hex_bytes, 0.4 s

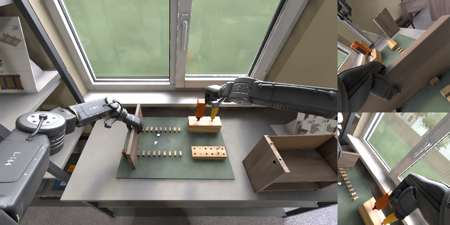R 166 417 457, -7 98 19, -34 -20 92, 0, tips 18 37 68, 15 40 105, 5 37 62, -9 34 56, -19 32 50. L -174 617 450, -1 100 0, -100 -1 1, 9, tips 13 -28 104, 18 -50 106, 6 -50 105, -11 -54 103, -25 -53 92. Base. Head 0 46. Camera 1472, 0 72 69, 100 0 0

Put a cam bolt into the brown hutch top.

800800800800800800FFF8008008008008008008008008008008008008008008008077FE79A800800800FFF800800800800800800800800800800800800800800800800800800800800
